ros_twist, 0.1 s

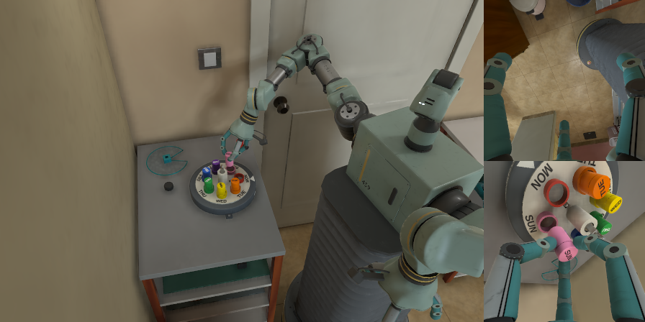R 345 -472 945, 47 7 -88, 88 7 48, 27, tips 0 -21 146, 19 11 146, -19 11 146. L 338 301 1220, 0 0 -100, 0 -100 0, 142, tips 0 82 147, 71 -41 147, -71 -41 147. Base. Camera 725 472 1930, -29 -64 -71, -91 41 0

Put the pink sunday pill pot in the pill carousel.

right_twist: {linear: {x: 0.003, y: -0.007, z: -0.006}, angular: {x: 0.00, y: 0.00, z: 0.00}}
right_gripper: {position: 0.012}
right_thumb: {thumb_x: 0.000, thumb_y: 0.000, thumb_z: 0.000}
right_index: {index_x: 0.000, index_y: 0.000, index_z: 0.000}
right_middle: {middle_x: 0.000, middle_y: 0.000, middle_z: 0.000}
left_twist: {linear: {x: 0.000, y: 0.000, z: 0.000}, angular: {x: 0.00, y: 0.00, z: 0.00}}
left_gripper: {position: 0.142}
left_thumb: {thumb_x: 0.000, thumb_y: 0.000, thumb_z: 0.000}
left_index: {index_x: 0.000, index_y: 0.000, index_z: 0.000}
left_middle: {middle_x: 0.000, middle_y: 0.000, middle_z: 0.000}
cmd_vel: {linear: {x: 0.000, y: 0.000}, angular: {z: 0.00}}
